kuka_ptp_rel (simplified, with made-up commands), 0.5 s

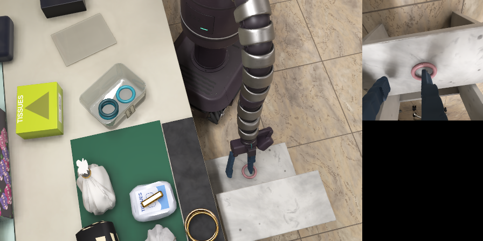R joints -54 37 3 16 -4 -7 6, 445 452 278, 33 34 -88, -72 70 0, 80. Torso joints 27. Camera 893 409 1876, -29 -19 -94, -53 85 -1

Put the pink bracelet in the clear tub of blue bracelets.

PTP_REL {A1 -1.03, A2 -0.40, A3 0.61, A4 2.13, A5 0.31, A6 -2.42, A7 -0.52}
